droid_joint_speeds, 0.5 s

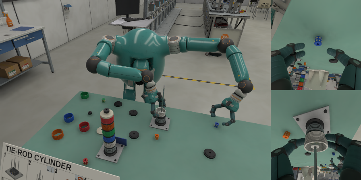R joints 108 34 -80 95 -103 61 117, 511 104 71, 21 36 -91, -87 50 0, 48, tips 0 -34 134, 12 30 131, -12 33 132. L joints 104 90 -111 75 -31 55 11, 539 436 45, 18 -47 -86, 86 50 -9, 55, tips 0 37 134, 12 -36 135, -12 -35 135. Torso joints 409. Base. Camera 1316 -42 746, -84 0 -54, 0 100 1

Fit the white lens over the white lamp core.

[0.00, 0.01, 0.01, 0.01, 0.01, 0.01, 0.00, 0.57, 0.000, -0.021, 0.012, 0.000, 0.013, 0.004, 0.000, 0.017, 0.013, 0.00, 0.00, 0.00, 0.00, 0.00, 0.00, 0.00, 0.56, 0.000, 0.000, 0.000, 0.000, 0.000, 0.000, 0.000, 0.000, 0.000, 0.000, 0.000, 0.000, 0.000]
